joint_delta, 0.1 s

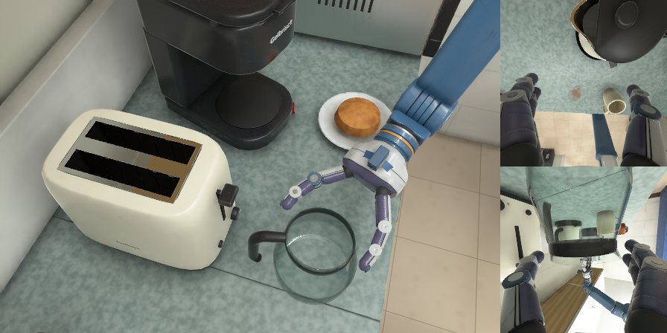R joints 119 54 111 -119 51 -82, 468 -214 132, 39 87 -30, -91 41 0, 120, tips 0 -69 146, 12 68 147, -12 68 147. L joints 130 0 67 0 -62 90, 660 225 255, 0 0 -100, 0 -100 0, 126, tips 0 75 145, 12 -74 147, -12 -74 147. Torso joints 835. Camera 482 49 667, 20 -52 -83, -95 -32 -3

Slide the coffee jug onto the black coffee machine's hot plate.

R457466493571536444494t500502500i500497500m500497500 L500500501500499500500
